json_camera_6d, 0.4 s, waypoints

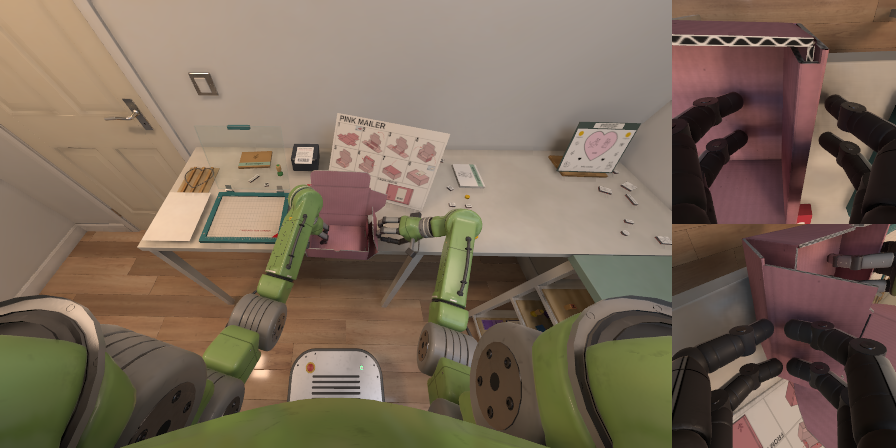R 154 28 761, -67 11 73, -69 -44 -57, 7, tips 19 -15 143, 18 8 141, -18 9 142, -18 -9 141. L -92 47 832, -4 43 90, -100 -8 0, 66, tips 18 41 147, 18 -41 146, -18 -41 147, -18 40 147. Base. Head 0 56. Camera 735, 0 -57 -82
{"right": {"position": [0.154, 0.028, 0.761], "rotation": [-0.262, 0.891, -0.371, -0.694, -0.442, -0.569], "gripper": 0.007, "thumb": [0.019, -0.015, 0.143], "index": [0.018, 0.008, 0.141], "middle": [-0.018, 0.009, 0.142], "ring": [-0.018, -0.009, 0.141]}, "left": {"position": [-0.092, 0.047, 0.832], "rotation": [-0.071, 0.901, -0.428, -0.997, -0.079, -0.002], "gripper": 0.066, "thumb": [0.018, 0.041, 0.147], "index": [0.018, -0.041, 0.146], "middle": [-0.018, -0.041, 0.147], "ring": [-0.018, 0.040, 0.147]}, "base": [0.000, 0.000, 0.000], "head": [0.001, 0.969]}

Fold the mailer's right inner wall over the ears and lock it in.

{"right": {"position": [0.111, 0.036, 0.778], "rotation": [-0.278, 0.903, -0.329, -0.731, -0.421, -0.537], "gripper": 0.048, "thumb": [0.019, -0.027, 0.146], "index": [0.018, 0.038, 0.148], "middle": [-0.018, 0.027, 0.147], "ring": [-0.018, -0.027, 0.147]}, "left": {"position": [-0.091, 0.054, 0.840], "rotation": [-0.071, 0.902, -0.425, -0.996, -0.088, -0.022], "gripper": 0.079, "thumb": [0.018, 0.041, 0.147], "index": [0.018, -0.054, 0.148], "middle": [-0.018, -0.041, 0.147], "ring": [-0.018, 0.041, 0.147]}, "base": [0.000, 0.000, 0.000], "head": [0.000, 0.969]}
